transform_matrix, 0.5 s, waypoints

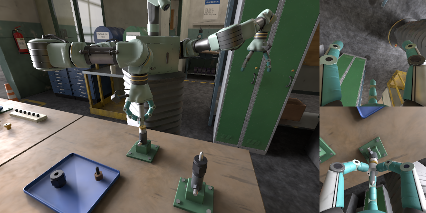R 425 -251 156, 0 0 -100, -96 28 0, 20, tips 0 -19 131, 15 9 131, -15 8 132. L 374 452 289, 0 0 -100, 0 -100 0, 142, tips 0 82 147, 71 -41 147, -71 -41 147. Base. Camera 893 -427 450, -79 44 -43, 48 88 1
right matrix: -0.282 -0.959 0.003 0.425 -0.959 0.282 -0.002 -0.251 0.001 -0.004 -1.000 0.156; gripper: 0.020; thumb: 0.000 -0.019 0.131; index: 0.015 0.009 0.131; middle: -0.015 0.008 0.132
left matrix: 1.000 0.000 -0.001 0.374 0.000 -1.000 0.001 0.452 -0.001 -0.001 -1.000 0.289; gripper: 0.142; thumb: 0.000 0.082 0.147; index: 0.071 -0.041 0.147; middle: -0.071 -0.041 0.147
base: 0.000 0.000 0.000

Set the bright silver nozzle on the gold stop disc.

right matrix: -0.278 -0.960 0.000 0.421 -0.960 0.278 0.003 -0.242 -0.003 0.001 -1.000 0.146; gripper: 0.005; thumb: 0.000 -0.013 0.128; index: 0.007 0.004 0.126; middle: -0.007 0.003 0.126
left matrix: 1.000 0.000 0.000 0.374 0.000 -1.000 0.000 0.451 0.000 0.000 -1.000 0.290
base: 0.000 0.000 0.001
